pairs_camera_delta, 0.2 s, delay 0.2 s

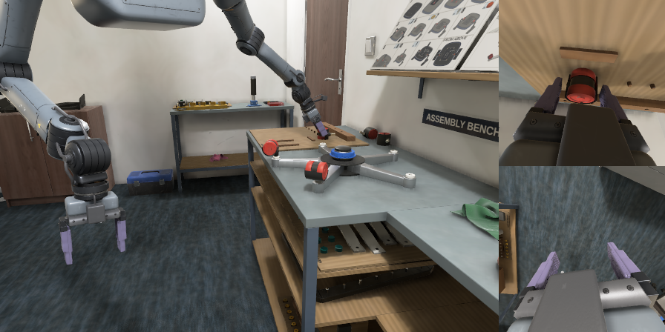R -333 184 693, -2 98 20, -82 10 -57, 94. L 351 -168 1538, 53 81 26, -1 -30 95, 73. Base. Camera 363, -3 -95 -30

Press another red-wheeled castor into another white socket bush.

R: position x=+0 y=+0 z=+0 | L: position x=+2 y=+3 z=+1 rotation rx=+0.1 ry=-0.1 rz=+0.0 grip=-40 | base forward=+0 left=+0 turn_left=+0.0
